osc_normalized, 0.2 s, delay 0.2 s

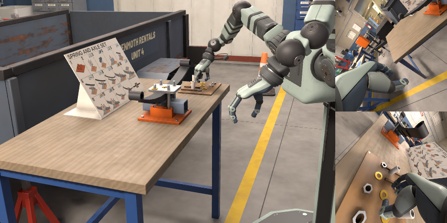R 330 -580 827, 2 1 -100, 86 51 2, 22, tips 13 15 91, 13 63 92, 5 37 62, -8 33 55. L 433 379 999, 0 0 -100, -97 25 0, 40, tips 37 -22 103, 17 -75 105, 6 -75 107, -11 -74 102. Base. Camera 791 1357 1388, -13 -93 -34, -99 15 -3

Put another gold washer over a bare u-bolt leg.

[0.002, 0.000, -0.044, 0.003, 0.003, 0.000, 0.43, 0.000, 0.000, 0.000, 0.000, 0.000, 0.000, 0.000, 0.000, 0.000, 0.000, 0.000, 0.000, 0.000, 0.000, 0.000, 0.000, 0.000, 0.000, 0.01, 0.000, 0.000, 0.000, 0.000, 0.000, 0.000, 0.000, 0.000, 0.000, 0.000, 0.000, 0.000, 0.000, 0.000, 0.000]
